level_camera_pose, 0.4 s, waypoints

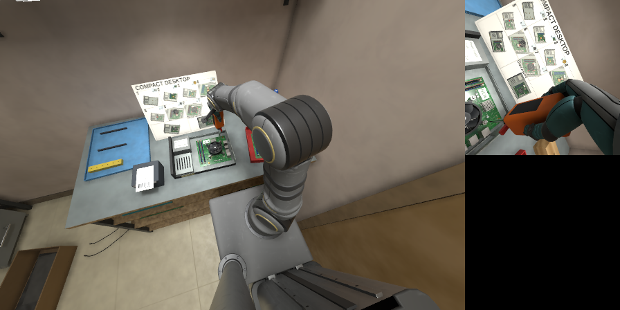R -67 507 497, 18 98 9, -49 1 87, 36, tips 14 14 105, 18 62 106, 3 62 106. Base. Camera 744, 0 86 50, 100 0 0
R483627374518598509451501587036t500500500i500500500m500500500 B500500500

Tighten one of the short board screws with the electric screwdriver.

R485626381519598503481501598021t500523494i500485496m501493498
